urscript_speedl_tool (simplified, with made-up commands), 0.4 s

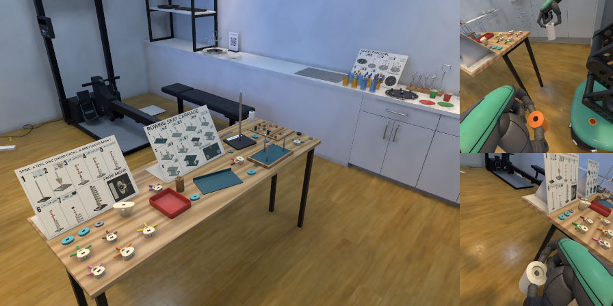R -804 850 595, -32 94 11, 32 -1 95, 21, tips 17 21 107, 17 71 108, 7 45 63, -10 43 56, -22 42 51. L -1227 863 717, 7 94 -34, -98 0 -19, 12, tips 18 -28 107, 18 -64 108, 6 -45 63, -10 -43 56, -22 -42 51. Base. Camera 940, 0 49 87, 100 -1 0

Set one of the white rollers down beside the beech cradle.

right: speedl(in_tool([0.000, 0.000, 0.000, 0.00, 0.00, 0.00]), a=5)
right: rq_move(238)
right: set_thumb([0.000, 0.000, 0.000])
right: set_index([0.000, 0.000, 0.000])
right: set_middle([0.000, 0.000, 0.000])
right: set_ring([0.000, 0.000, 0.000])
right: set_little([0.000, 0.000, 0.000])
left: speedl(in_tool([0.000, 0.000, 0.000, 0.00, 0.00, 0.00]), a=5)
left: rq_move(255)
left: set_thumb([0.000, 0.000, 0.000])
left: set_index([0.000, 0.000, 0.000])
left: set_middle([0.000, 0.000, 0.000])
left: set_ring([0.000, 0.000, 0.000])
left: set_little([0.000, 0.000, 0.000])
set_base([0.018, -0.209, 0.278])
